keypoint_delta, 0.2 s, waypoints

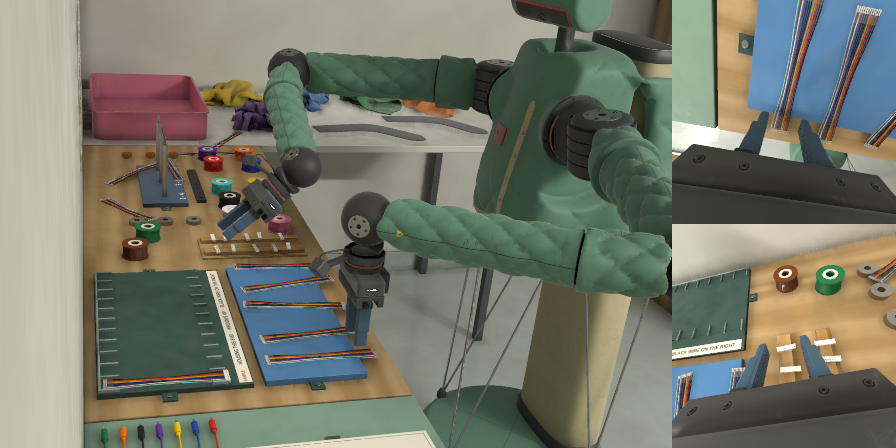R -174 702 1675, -72 64 -25, -33 0 94, 44. L 95 706 1277, 0 100 0, -26 0 96, 42. Base. Camera 1545, 3 37 93, 100 -9 0

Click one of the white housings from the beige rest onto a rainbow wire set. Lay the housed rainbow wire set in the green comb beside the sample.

R492521496501501500500500499 L500520499 B500500500
